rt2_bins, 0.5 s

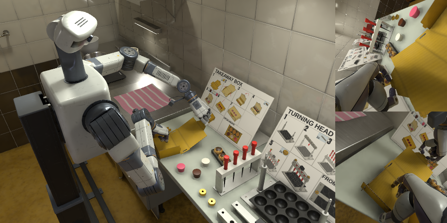R 386 93 20, -9 0 -100, 100 -1 -9, 50, tips 15 2 125, 15 91 126, 6 44 74, -9 40 66, -21 40 59. L 631 25 81, 44 -9 -89, 21 98 0, 9, tips 18 -31 106, 18 -64 107, 6 -45 63, -10 -43 56, -22 -42 50. Base. Camera -112 -909 953, 41 73 -55, 85 -52 -6

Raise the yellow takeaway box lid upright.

0 128 128 128 128 128 128 127 128 128 128 128 129 127 128 128 128 128 128 128 128 128 128 95 133 169 118 81 127 255 128 128 128 128 128 128 128 128 128 128 128 128 128 128 128 128 128 128
